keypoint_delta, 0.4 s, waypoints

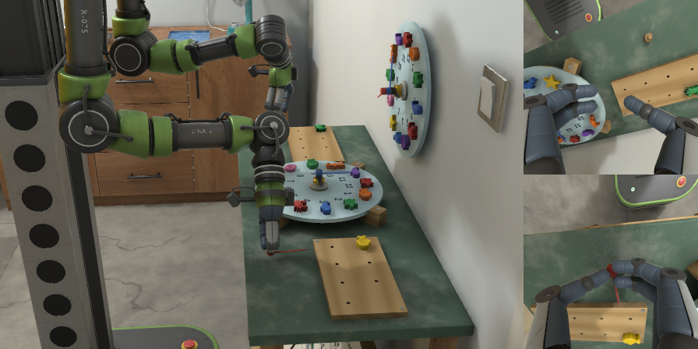R 11 701 1069, 0 100 -7, -5 7 100, 3, tips 0 -10 129, 12 10 130, -12 10 130. L 45 586 1522, 0 100 0, 36 -1 93, 33, tips 0 25 129, 12 -25 131, -12 -25 130. Base. Camera 728, 0 44 90, 100 1 0

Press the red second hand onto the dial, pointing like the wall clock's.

R514456537510500506501499495t500501499i500499500m500499499 L480509548502499503497499495t500500500i500500500m500500500 B500500500
